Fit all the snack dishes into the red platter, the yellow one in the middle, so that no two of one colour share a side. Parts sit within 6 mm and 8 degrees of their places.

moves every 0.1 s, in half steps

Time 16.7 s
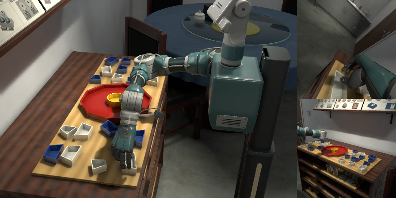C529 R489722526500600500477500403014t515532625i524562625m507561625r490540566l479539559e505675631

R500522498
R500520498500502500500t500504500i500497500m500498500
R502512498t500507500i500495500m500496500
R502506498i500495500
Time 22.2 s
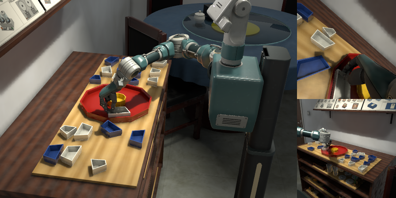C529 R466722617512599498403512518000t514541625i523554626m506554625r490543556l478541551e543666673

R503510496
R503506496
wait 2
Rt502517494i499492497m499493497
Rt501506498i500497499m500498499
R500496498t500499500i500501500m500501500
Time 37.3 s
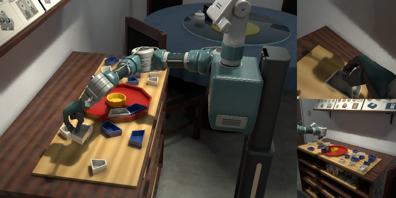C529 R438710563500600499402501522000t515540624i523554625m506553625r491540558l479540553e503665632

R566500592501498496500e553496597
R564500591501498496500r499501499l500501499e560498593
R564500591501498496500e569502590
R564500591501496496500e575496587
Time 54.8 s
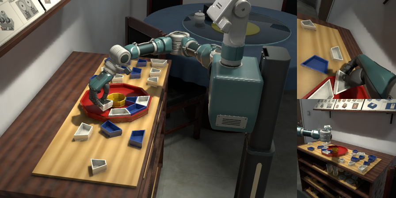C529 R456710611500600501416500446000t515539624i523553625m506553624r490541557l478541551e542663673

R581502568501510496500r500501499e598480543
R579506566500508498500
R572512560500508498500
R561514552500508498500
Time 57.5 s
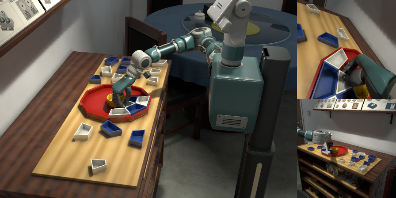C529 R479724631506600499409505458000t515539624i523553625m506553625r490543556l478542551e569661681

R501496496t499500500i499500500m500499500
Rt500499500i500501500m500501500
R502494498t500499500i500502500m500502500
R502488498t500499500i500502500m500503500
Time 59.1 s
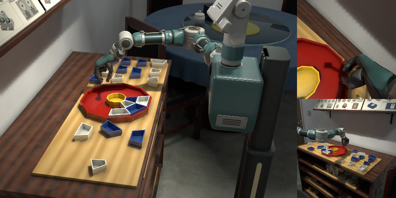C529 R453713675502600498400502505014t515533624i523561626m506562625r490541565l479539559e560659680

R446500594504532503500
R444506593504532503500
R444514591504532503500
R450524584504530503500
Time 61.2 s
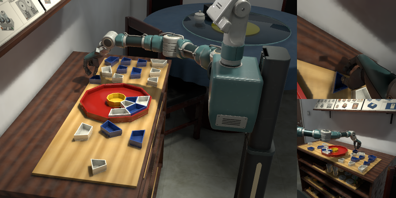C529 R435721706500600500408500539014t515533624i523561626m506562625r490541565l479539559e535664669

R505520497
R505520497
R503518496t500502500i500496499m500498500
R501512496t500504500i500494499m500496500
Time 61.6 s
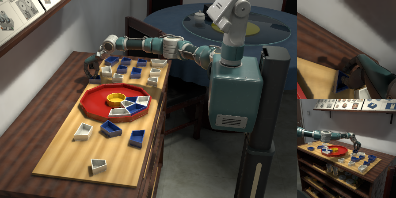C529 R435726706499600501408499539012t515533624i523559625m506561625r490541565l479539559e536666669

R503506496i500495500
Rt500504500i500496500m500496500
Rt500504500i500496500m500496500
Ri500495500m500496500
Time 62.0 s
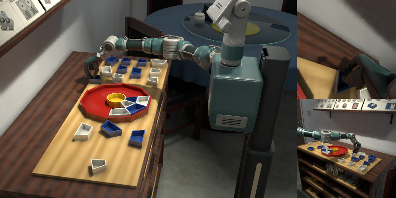C529 R435726706499600501408499539002t515538624i524554625m506556625r490541565l479539559e536667669

Rt500504500i501500500m500496500
Rt500499500i500501500m500495500
Rt500507498i499496499m500498499
R503488496t501514495i498491497m499495497r500500497l500500498
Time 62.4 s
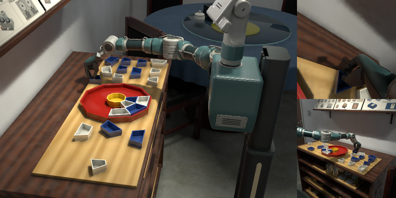C529 R435726706499600501408499539001t515538624i524554626m506554626r490541565l479539559e536667669

R503474496t502521492i498489496m499493495
R503452493t502520492m499492495l501500497e499476506
R507436485m500491495r500500497l501501497
R519434463500496500500t502520492i497491496
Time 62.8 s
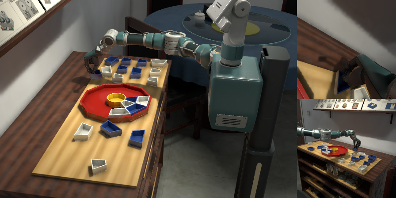C529 R436716704499600501408499539000t515539624i524552625m506553625r490541561l479539556e538662671

R530444436500494500500r500500497l500500498
R539464414500492498500r500500497l500500498
R543484398498490498500
R547496393498490498500t503520492i498490496r500501497l500501498
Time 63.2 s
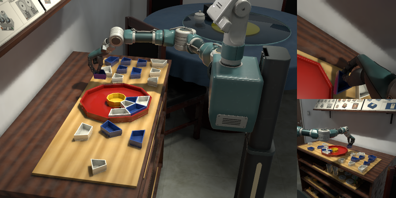C529 R444710686500600501406500533000t515539624i524552625m507553625r490541558l479540553e549659676

R547498391498490498500
R547500391498490498500e533494510
R547500391498488498500r499501499l500501499e529490509
R547500391498488498500
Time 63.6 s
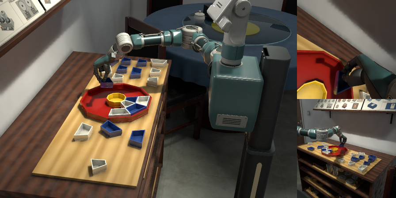C529 R454710663501600500403500526000t515539624i524552625m507553625r490542557l479541552e557658679

R547500391498490498500
R547500391498490498500
R547506393498490498500
R541512402500490500500
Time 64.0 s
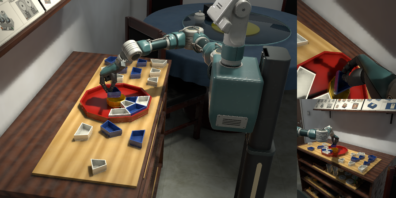C529 R464711640501600500402501519000t516539624i524552625m507553625r490542556l478541552e558659679

R534514415500492500500
R526512440498494498500
R517508463498496498500
R510504481
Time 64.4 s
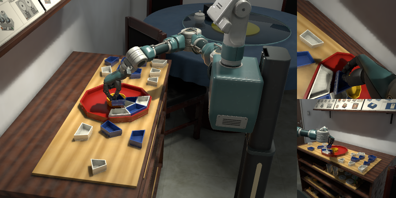C529 R468713629502600500401502515000t516539624i524552625m507553625r490542556l478541552e556660679

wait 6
R500498498
hold
hold
hold
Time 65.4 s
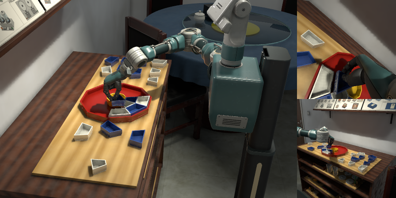C529 R468713629502600500401502515000t516539624i524552625m507553625r490542556l478541552e556660679

R498506500499506496500
R496514499495512493500
R496518499497510495500
R500518498
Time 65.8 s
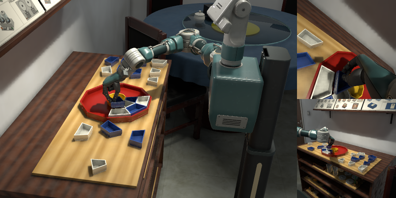C529 R467716629505600497402506520000t516539624i524552625m507553625r490542556l478541552e554661678

R503520496t504521491m498492496r500501499l500501499
R502520498
R502520498
R502520498
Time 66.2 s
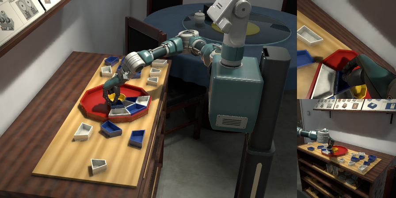C529 R467721629505600497402506521000t516540624i525553625m505553625r490543556l478542551e554663678

R502516498
R504510499
R505504497e500494500
R503502496
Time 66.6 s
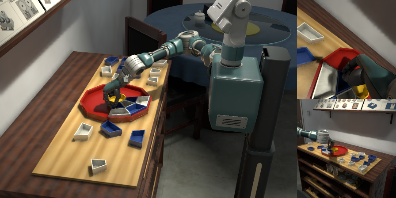C529 R468723629505600498402506521000t516540624i525553625m505553625r490543556l478542551e554663678

R500500498
hold
hold
R502498498t502510496i498495498m500496498
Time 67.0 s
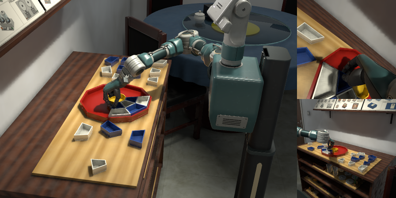C529 R468724629505600497402505521000t516540624i525553625m505553625r490543556l478542551e554663678

Rt499500500i500499500m500499500
R502496498t500499500i500501500m500501500
R500494498t500499500i500502500m500502500
R501488496t500499500i500503500m500503500
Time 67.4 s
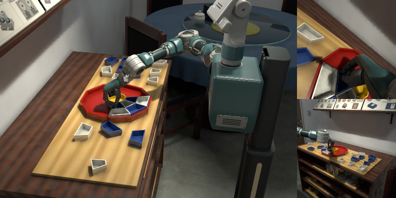C529 R468723630505600498402506521003t515537624i524554626m505555625r490543556l478542551e554663678

R501478494t500498500i500503500m500503500
R501462486t500495500i500507500m500505500r500499504l500498503
R499454471500498500500t500496500r500499503l500499503
R496460444500492500500i499504500m501503500r500498507l501498506
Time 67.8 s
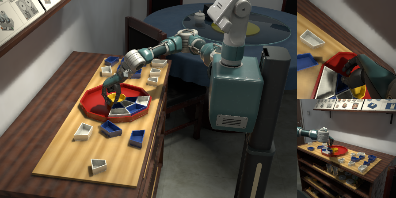C529 R467715625505600497402505520012t515533624i524561626m506560625r490542559l478541553e553661677

R493474419500490500500r500499504l501499503
R492488403502488502500
R491496397502486502500m500501500r500500502l500500502e433506467
R491498397500486502500r500500502e430504460
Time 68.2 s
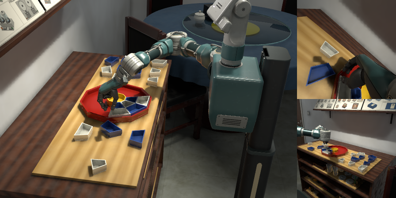C529 R465713605504600498401504510013t515533624i524561626m506561625r490541563l478540557e540663672

R491498397500488502500r500500502
R493500397502488502500r500500502l500500502
R491500397502486502500r500500502
R491498397500486502500l501500501
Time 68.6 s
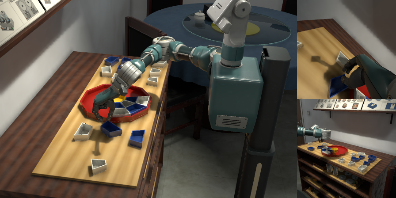C529 R463713583503600499400503500014t515533624i524561626m506562625r490541565l478540559e524665661

R491498395500488500500l501499501e436502437
R491498395500488502500
R491500397500486502500
R493500397500486502500
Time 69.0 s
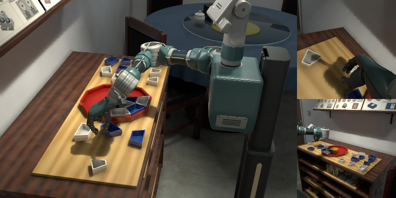C529 R460713561502600500400502491014t515533624i524561626m506562625r490541566l479539560e511666645

R493500397500486502500e454502422
R491506397500488502500e458502419
R490514399500488502500e465512416
R493524407500488502500e474516424
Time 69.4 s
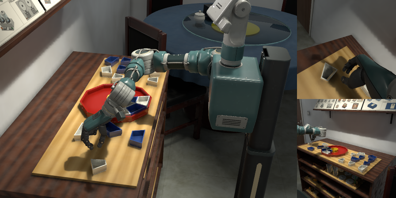C529 R458715539502600500402502481014t515533624i524561626m506562625r490541566l479539560e502667628

R494530422500490502500e482516436
R496522444500492502500
R498514465
R501506484500498502500
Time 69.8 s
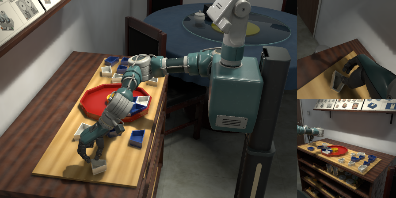C529 R457719529501600500403501477014t515533624i524561626m506562625r490541566l479539560e499670617

hold
hold
hold
hold
R500504500
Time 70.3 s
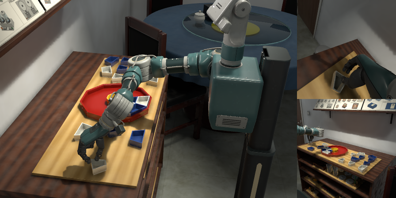C529 R457720529500600500403500476014t515533624i524561626m506562625r490541566l479539560e499670617

R498512500500500502500
R498520502
R498524502
R500522500
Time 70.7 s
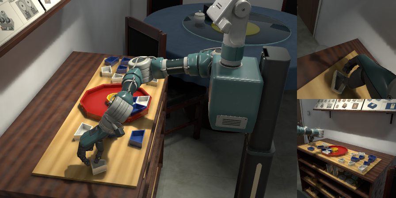C529 R456723529500600500403500476014t515533624i524561626m506562625r490541566l479539560e499672617

R502520498t500503500i500496500m500498500
R502514498t500505500i500494500m500496500
R502508498i500494500m500496500
Rt500505500i500494500m500495500
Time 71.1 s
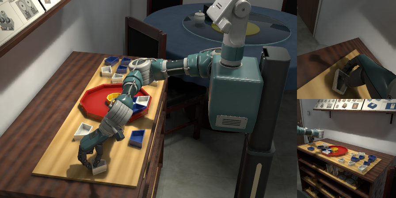C529 R456727529500600500403500476006t515537624i524556626m506558625r490541566l479539560e500674617

Rt500505500i500494500m500495500
R500500498i500498499m500495500
Rt500500499i500499499m500495500
Rt500507498i499493498m500499499
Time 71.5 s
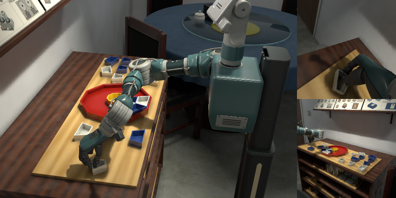C529 R456727529500600500403500476001t515538625i524554627m506554626r490541566l479539560e500674617

R502500498t501515495i498492497m500496497r500500498l500500498
R502490498t502524491i498490496m499494496r500500497l501500497
R502476498t503524491m499492496
R502454502i497489495r500500497l501501497
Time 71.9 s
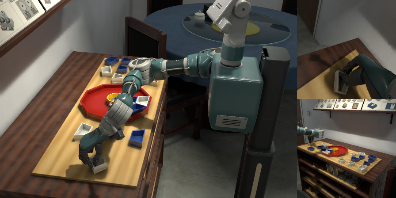C529 R456725529500600500403500476000t515539625i525552626m506554625r490541564l479539558e499673617

R502438511500496500500t503522491m499491495r500500497e495462515
R504436533500490500500l500500498
R503448558502484500500r500500497l500500498
R503468582502480498500
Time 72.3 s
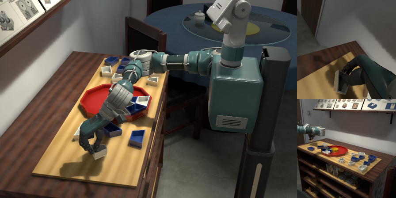C529 R456712536499600500405499470000t515540625i525552626m505554625r490540560l479539555e500666625

R502484596500476498500r500501497l500501498
R503494602500474498500e552490601
R503498602500474500500e558490594
R504500600500474500500t504521491r500501498l500501498e561488587
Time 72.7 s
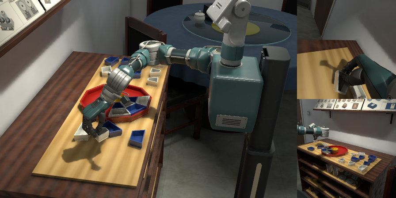C529 R457710558500600500412500453000t514540625i525552626m505554625r490541558l479540553e511664646

R506500599500474498500
R504498600502474498500
R504500600502474498500i496488495r499501499l500501499
R504500600500474498500
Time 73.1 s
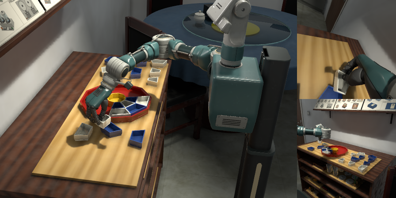C529 R457710580501600501423501437000t515540624i525552626m505554625r490542556l478541551e525662662

R503500602500474500500
R503498602502472500500
R504500600502472498500
R502502600502474498500e540496524
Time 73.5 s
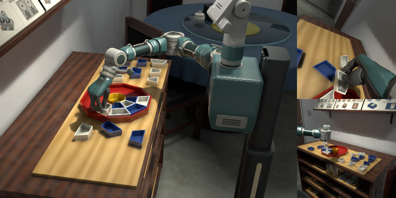C529 R458710603501600501436501423000t515540624i524552626m505554625r490543556l478542551e537662670

R502506598502474500500
R503508590502476500500
R504514576502480498500
R502514553500484498500
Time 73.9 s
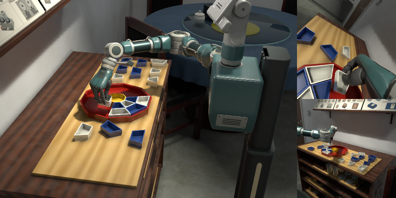C529 R458713622501600502450502413000t515540624i524552626m505554625r490543556l478542551e543663673

R502508531500490500500
R502504513
hold
R502498498502500500500
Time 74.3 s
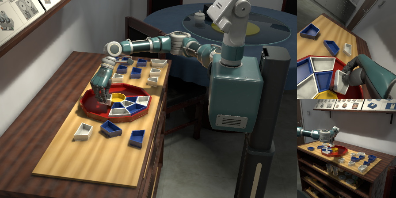C529 R458714627501600501454502411000t515540624i524552626m505554625r490543556l478542551e544664673

hold
hold
hold
R501500496502506500500
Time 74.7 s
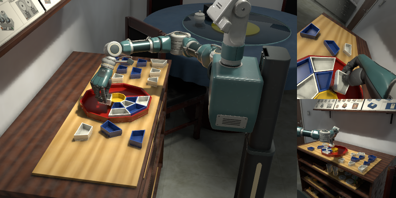C529 R458714627501600502454502411000t515540624i524552626m505554625r490543556l478542551e544664674

R503502494502510500500
R503506494502512500500
R503510494502512502500
R503514496
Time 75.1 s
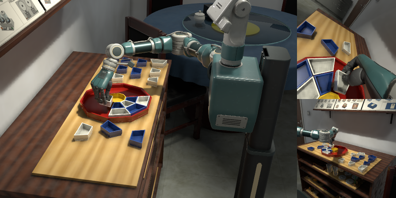C529 R459716626500600503447503415000t515540624i524552626m505554625r490543556l478542551e545664674

R502516498500504500500
R500518498
R501520496
R503522496
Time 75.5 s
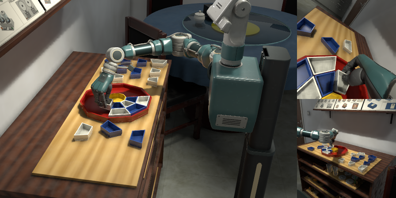C529 R459720626501600503446503416000t515540624i524552626m505554625r490543556l478542551e545665674

R504520499e500502500
R504514499500498500500
R504508499
R505506497
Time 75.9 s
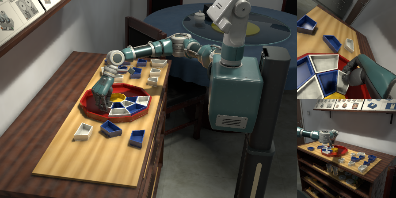C529 R459724626501600503447503415000t515540624i524552626m505554625r490543556l478542551e545666674

hold
hold
hold
Rt502511496i498493498m500495498
Rt499500500i500499500m500499500
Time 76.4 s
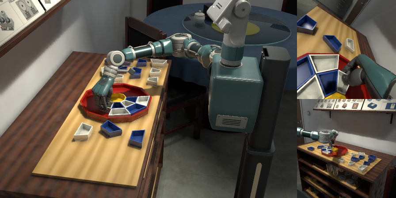C529 R459724626501600503447503416000t515539625i524552626m505554625r490543556l478542551e546666674

R502496498t500499500i500501500m500501500
R502494498t500499500i500502500m500502500
R502486498t500499500i500503500m500503500
R503478496t500498500i500504500m500503500
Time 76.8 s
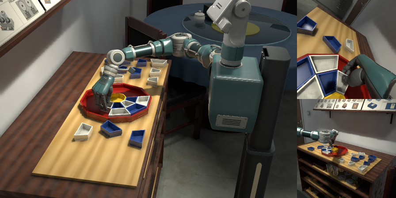C529 R459722626501600503447503416004t514537625i524555626m505557625r490543556l478542551e546665674

R507464487t501494500i500509500m500506500r500500503l500498503
R515454472500498500500t501495499i499506499m500504500r500499504l500499503
R530460451m501502500r500498507l501498506
R544474429500496500500m501500500l501500504
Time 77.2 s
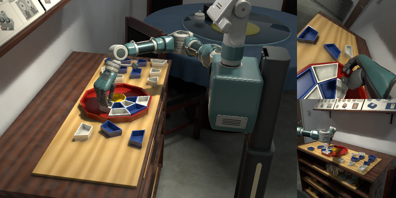C529 R464714619501600503447503415014t515532624i523561625m506561625r490541561l478540555e547663675

R551488414500494500500r500500504l500500503
R554496408498494500500r500500502l500500502e498496500
R554500406498496500500r500500502e494494499
R556500409498496502500
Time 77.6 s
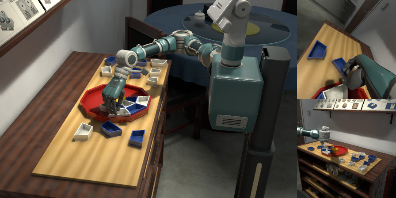C529 R475713600500600502451502413014t515532624i523561625m506561625r490541564l478540558e546662675

R556500409498494502500r500500502l501500501
R556500409498494500500
R554508406498496500500
R554516408498496500500l500499501
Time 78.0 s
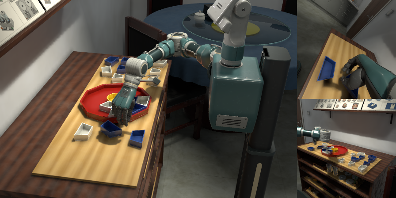C529 R486714580500600501454501411014t515532624i523561625m506561625r490541566l479540559e540664672

R550524418498496500500
R542528428498496500500
R530524449
R520514469500498500500
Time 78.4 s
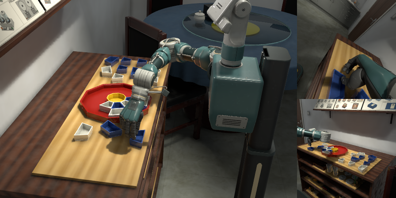C529 R494719567500600500456500410014t515532624i523561625m506561625r490541566l478539560e533669666

R511506486
hold
hold
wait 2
R500504498
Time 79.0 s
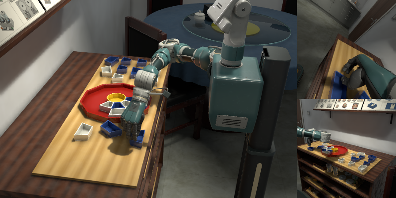C529 R495720566500600500456500410014t515532624i523561625m506561625r490541566l478539560e532670666

R498510498
R499518496
R499522496e502504502
R500522498
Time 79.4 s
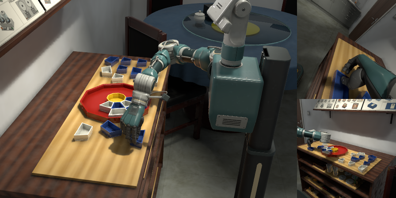C529 R494724566500600500456500410014t515532624i523561625m506561625r490541566l478539560e532671665

R500516498500500502500t500501500i500498500m500498500
R502512498t500503500i500495500m500495500
R502508498
Rt500503501i500495500m500495500
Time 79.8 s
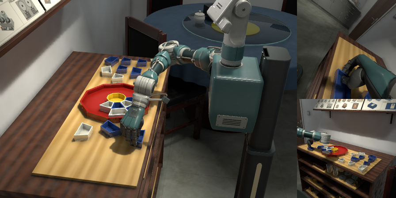C529 R494726566500600500456500410008t515534624i523558625m506557625r490541566l478539560e532672665

Rt500503501i500495500m500495500
Rt500504500i500495500m500495500
Rt500506500i500495500m499500500
Rt500503500i500498500m500499500
